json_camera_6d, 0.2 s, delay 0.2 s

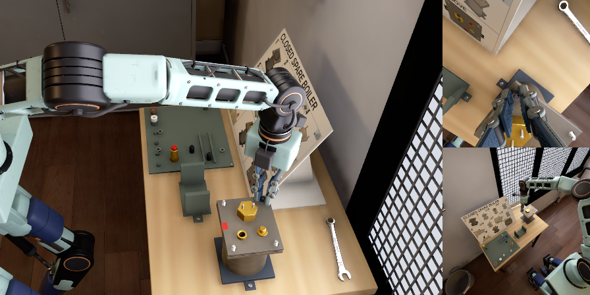R 93 101 1042, -5 71 70, 89 35 -30, 12. Base. Camera 1735, 5 -71 -70
{"arm": {"position": [0.093, 0.101, 1.042], "rotation": [0.460, -0.605, 0.650, 0.887, 0.353, -0.299], "gripper": 0.012}, "base": [0.000, 0.000, 0.000]}

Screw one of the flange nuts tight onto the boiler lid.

{"arm": {"position": [0.093, 0.101, 1.042], "rotation": [0.963, -0.155, 0.219, 0.265, 0.680, -0.683], "gripper": 0.000}, "base": [0.000, 0.000, 0.000]}
